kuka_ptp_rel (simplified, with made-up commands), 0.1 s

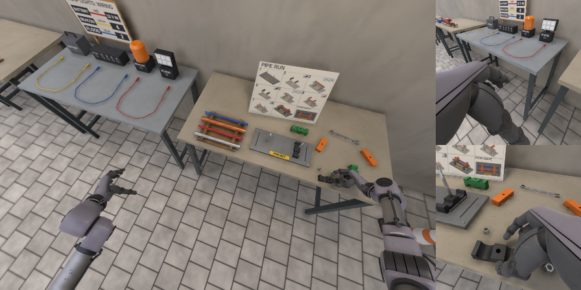R joints 12 45 48 87 -46 -18, 448 -598 26, 12 49 -86, 92 -38 -9, 26, tips 15 18 124, 23 74 126, 5 43 74, -11 40 66, -27 38 59. L joints -31 41 124 7 -45 85, 399 381 169, 34 -41 -85, -77 -64 0, 96, tips 15 12 123, 26 -105 124, 5 -106 125, -16 -106 122, -40 -102 103. Torso joints 608. Base. Head 0 63. Camera 223 0 853, 45 0 -89, 0 -100 0

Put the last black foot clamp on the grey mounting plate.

R: PTP_REL {A1 0.38, A2 -0.57, A3 -0.73, A4 -0.16, A5 0.22, A6 -0.60}
L: PTP_REL {A1 -0.10, A2 0.18, A3 -0.02, A4 -0.04, A5 0.09, A6 0.19}
